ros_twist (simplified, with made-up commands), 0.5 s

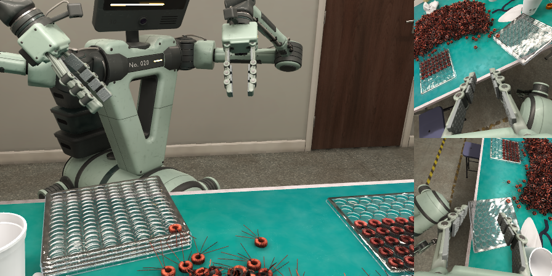R 349 -333 231, 47 40 -78, 65 -76 0, 72. L 491 -53 224, 40 -55 -74, -85 -52 -7, 34. Camera 954 -748 408, -59 73 -35, 78 63 0

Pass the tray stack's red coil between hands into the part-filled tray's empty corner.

right_twist: {linear: {x: 0.116, y: -0.013, z: -0.069}, angular: {x: -0.03, y: 0.38, z: -0.61}}
right_gripper: {position: 0.072}
left_twist: {linear: {x: 0.062, y: -0.124, z: -0.069}, angular: {x: 0.08, y: 0.10, z: 0.02}}
left_gripper: {position: 0.034}
